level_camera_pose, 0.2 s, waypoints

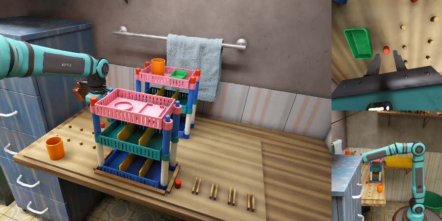R -260 498 823, 0 100 0, -33 0 -94, 36. Camera 563, 2 48 88, 100 -5 0
R435624456500600500467500406036

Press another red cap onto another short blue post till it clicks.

R435627456500600500467500406036
